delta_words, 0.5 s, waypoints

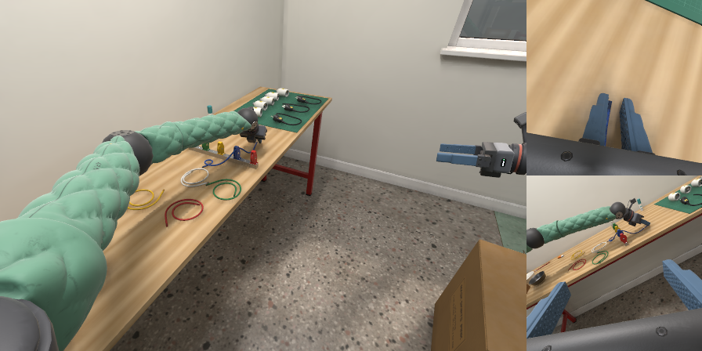R 449 339 573, -82 20 54, 58 24 78, 110. L -29 582 1100, 18 76 62, 96 0 -28, 16. Camera 1405, 0 58 81, 100 0 0

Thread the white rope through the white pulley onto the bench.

R up 1 near 1 tipaway 0 L left 50 up 92 near 65 tipnear 2 cw 13 tipleft 2 open 45
